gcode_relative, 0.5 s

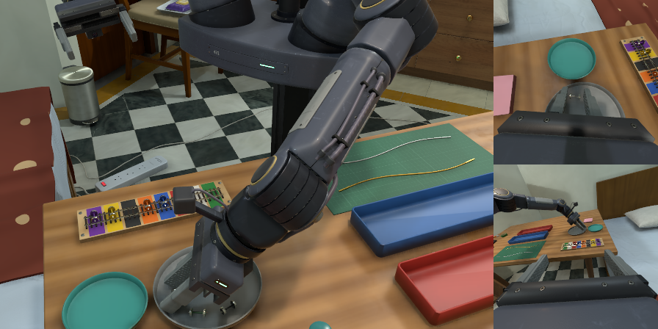R 446 -149 190, 47 83 -28, 84 -52 -13, 110. L 728 240 21, 35 -54 -76, -84 -55 0, 30. Camera 1018 539 523, -68 -43 -59, -54 84 0

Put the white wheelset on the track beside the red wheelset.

T2 G91 G1 X-0.7 Y0.3 Z-0.2 A0.4 B0.1 C0.1 S24.7
